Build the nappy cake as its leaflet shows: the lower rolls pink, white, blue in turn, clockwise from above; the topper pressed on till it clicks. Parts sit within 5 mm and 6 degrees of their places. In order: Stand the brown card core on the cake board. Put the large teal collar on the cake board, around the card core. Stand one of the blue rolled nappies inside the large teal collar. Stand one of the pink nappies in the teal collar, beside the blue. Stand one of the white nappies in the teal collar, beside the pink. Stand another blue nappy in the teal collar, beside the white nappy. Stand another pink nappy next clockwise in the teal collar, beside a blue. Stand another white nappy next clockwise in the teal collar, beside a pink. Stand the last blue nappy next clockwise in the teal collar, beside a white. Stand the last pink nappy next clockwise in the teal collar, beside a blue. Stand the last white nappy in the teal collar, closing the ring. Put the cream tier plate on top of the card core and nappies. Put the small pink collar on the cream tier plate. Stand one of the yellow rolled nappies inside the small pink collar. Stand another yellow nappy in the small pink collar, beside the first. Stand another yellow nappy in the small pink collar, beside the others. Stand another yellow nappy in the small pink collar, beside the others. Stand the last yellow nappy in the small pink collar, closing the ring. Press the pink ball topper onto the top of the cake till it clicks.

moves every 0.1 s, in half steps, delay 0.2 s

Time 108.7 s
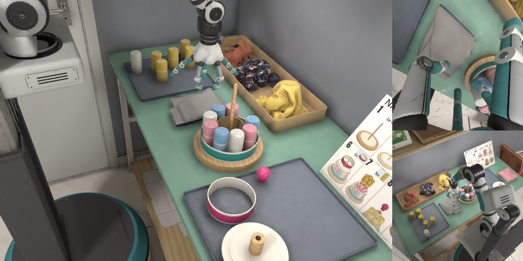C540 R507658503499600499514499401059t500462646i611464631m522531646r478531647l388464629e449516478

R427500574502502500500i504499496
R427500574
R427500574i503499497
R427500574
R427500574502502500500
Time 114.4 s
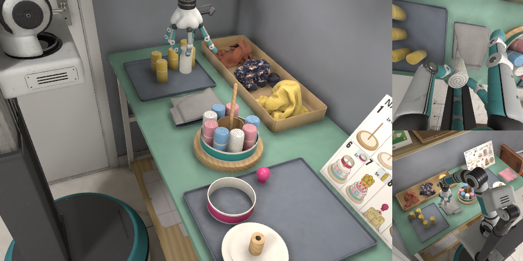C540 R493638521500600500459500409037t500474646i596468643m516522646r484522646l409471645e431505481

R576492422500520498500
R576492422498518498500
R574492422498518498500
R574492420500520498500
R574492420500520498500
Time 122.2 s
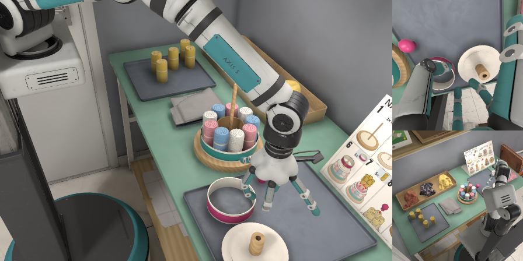C540 R543662379500600501426500433049t500468647i613463629m519526647r481526646l392465633e465546420

R481530434
R486530462
R493520485
hold
hold
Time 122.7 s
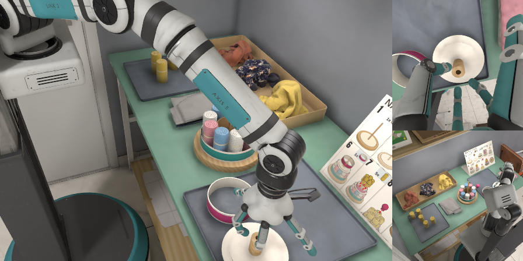C540 R538670361500600501426500433049t500468647i613463629m519526647r481526646l392465633e463557410

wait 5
R498496502
hold
hold
hold
R496520501t500504500m498497500r501498500
R496540501t500507500m495495500r503495500
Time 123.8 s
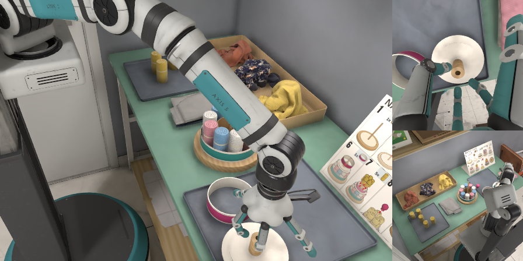C540 R538670361500600500426500433049t500468647i613463629m519526647r481526646l392465633e463557410

R498540500t500510500m494492500r505492501
R500524500t500506500m496496500r506492500
R498510502t500505500m497495500r503496500
R496502503t500502499m499498499
Rt500505498i498501502m497496498r502497498l497499497
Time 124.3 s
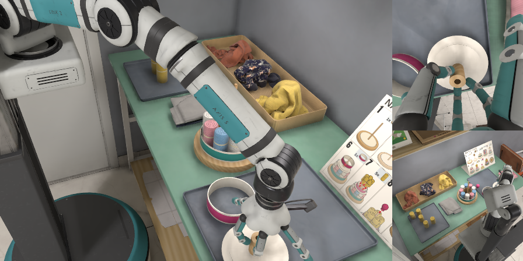C540 R538678361500600500426500433032t500477647i613463629m514520647r486519647l392465633e464563409

R498494500t500509495i495502505m495493496r504494496l500500499
R498474500t500511495i494502505m494492496r505492496l503501502
R498448500t500511494i494502505m494492495r506492495l505501504
R498418500i494502505m494492495l504501503
R496398501t500511494i494502505m494491495
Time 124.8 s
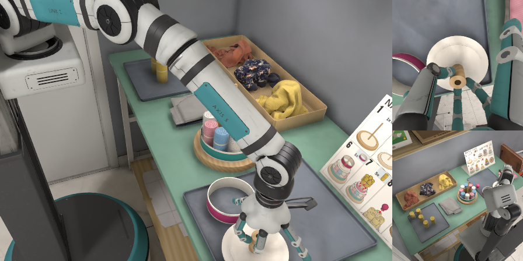C540 R538675361500600500426500433028t500479646i608465633m513518646r487518646l396467637e464562409

R496388503t500512494i494502504m493491495r506491495l501500501
R497388507i494502504
R496390519i494502504
R493396536i493502504
R492412561
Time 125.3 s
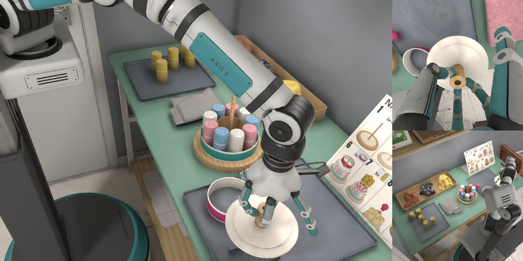C540 R538648362500600500426500433027t500479646i600468640m513518646r487518646l400467640e460545412

R490428582
R489448598500500500500i496501502l501500500
R486462605
R486470607i496501502l502501501
R486472607l504502503
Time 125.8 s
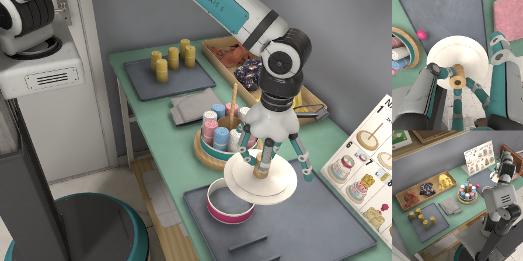C540 R536628382500600500426500433027t500479646i592470644m513518646r487518646l401467640e453526423

R487474609l506502503
R487472609
R486472607l502501501
R486474607l503501501
R487474609l504501502
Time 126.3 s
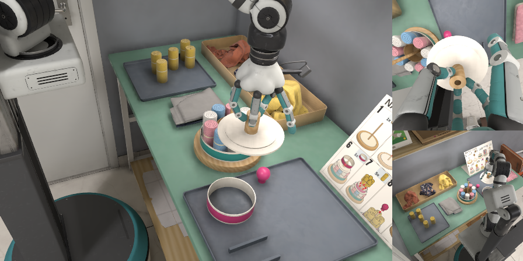C540 R533621412500600499426500433027t500479646i590471645m513518646r487518646l407470643e447513438

R487472609
R486472607
R486476607
R486482605
R488492596
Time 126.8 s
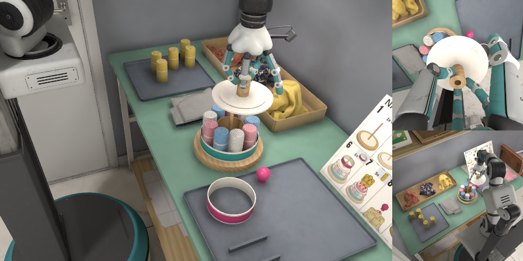C540 R530615441500600499426500433027t500479646i589471645m513518646r487518646l411471645e440506450

R492508571
R494520542
R495516517
hold
hold
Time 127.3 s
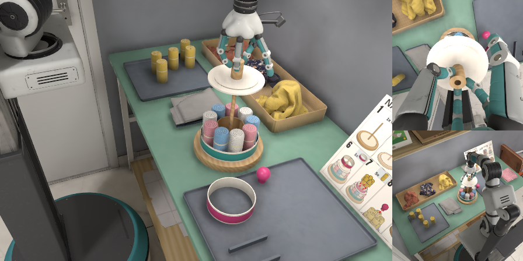C540 R528616461500600500426500433027t500479646i589471645m513518646r487518646l411471645e438505458

hold
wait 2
R499498496
hold
hold
R498500498
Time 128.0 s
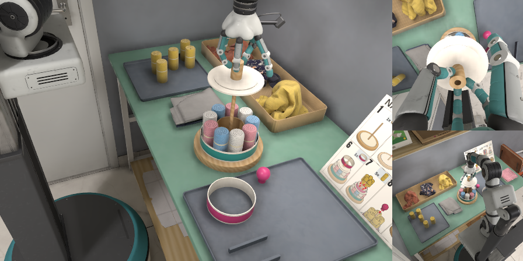C540 R528617461500600500426500433027t500479646i589471645m513518646r487518646l411471645e439505458

hold
R498498498
R498502498
R498514500
R498522500498502498500
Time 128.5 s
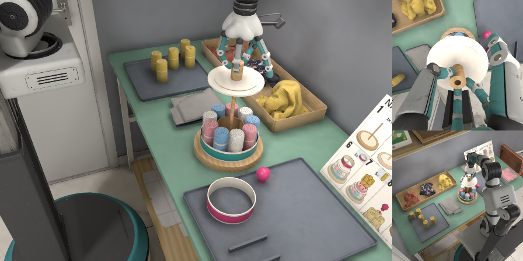C540 R528617460500600500426500433027t500479646i589471645m513518646r487518646l411471645e439505458

R500524500
R500532498500500500500
R498550498
R498568498
R498580498
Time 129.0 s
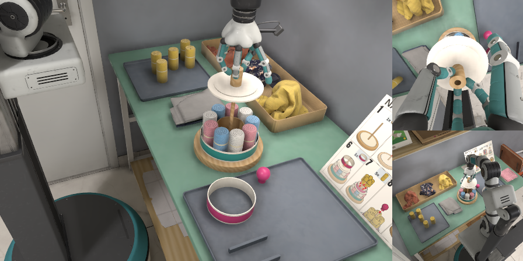C540 R529623461500600499425500434027t500479646i589471645m513518646r487518646l411471645e442507458

R498582498
R498580498
R498568498
R498550498
R498528500
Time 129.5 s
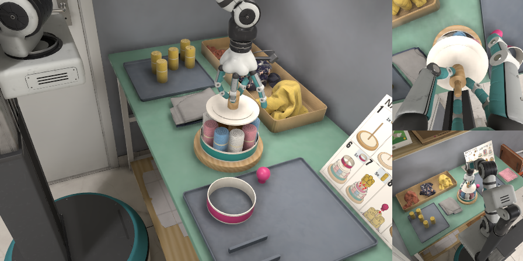C540 R529645461500600499425499434027t500479646i589471645m513518646r487518646l411471645e452515458

R498510500
hold
hold
R498498498t500506497m496495497r503496498
R498500498t500501500m500499500r500499500
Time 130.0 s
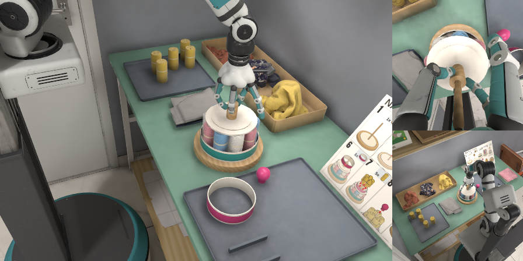C540 R529652461500600499425500434028t500479646i589471645m513518646r487518646l411471645e455518458

Rt500499500m500501500r500501500
Rm501501500r500501500
Rt500499500r499501500
Rm501501500
Rt500495500i502500499m503504500r497504500l498500499
Rt500493500i512496493r497505500l488496493
Ri516495490m503504500r497504500l484495490
R498494500t500497500i516495489m502502500l484495490
R498474500i512496491l488496491
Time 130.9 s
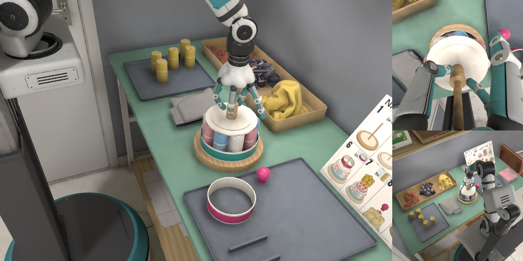C540 R528653460500600499425500434040t500472646i595469642m516523646r484523646l405469642e455519458

R498450498i509497493l491497493
R498422498i506498495l494498495
R500404498
R504400489
R511410473i502499498
